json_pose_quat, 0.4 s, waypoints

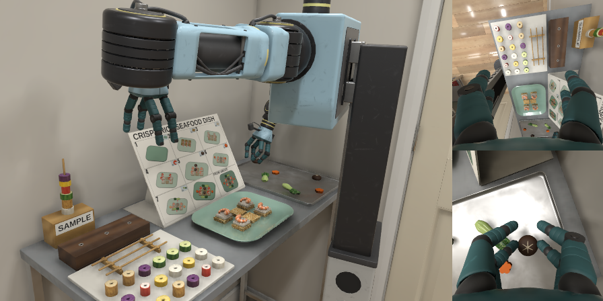R 351 -496 70, 24 35 -91, 83 -56 0, 28, tips 19 -22 131, 19 22 131, -19 24 131, -19 -23 131. L 342 238 346, 0 0 -100, 93 -36 0, 112, tips 19 66 131, 19 -66 131, -19 -66 131, -19 66 131. Base. Camera -134 899 560, 38 -87 -30, -91 -41 4
{"right": {"position": [0.351, -0.496, 0.070], "rotation": [0.101, -0.861, -0.461, -0.192], "gripper": 0.028, "thumb": [0.019, -0.022, 0.131], "index": [0.019, 0.022, 0.131], "middle": [-0.019, 0.024, 0.131], "ring": [-0.019, -0.023, 0.131]}, "left": {"position": [0.342, 0.238, 0.346], "rotation": [0.002, -0.825, -0.565, -0.001], "gripper": 0.112, "thumb": [0.019, 0.066, 0.131], "index": [0.019, -0.066, 0.131], "middle": [-0.019, -0.066, 0.131], "ring": [-0.019, 0.066, 0.131]}, "base": [0.000, 0.000, 0.000]}

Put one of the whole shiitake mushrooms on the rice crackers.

{"right": {"position": [0.285, -0.386, 0.084], "rotation": [0.137, -0.755, -0.618, -0.169], "middle": [-0.019, 0.016, 0.130], "ring": [-0.019, -0.017, 0.129]}, "left": {"position": [0.341, 0.239, 0.346], "rotation": [0.001, -0.825, -0.565, -0.002]}}
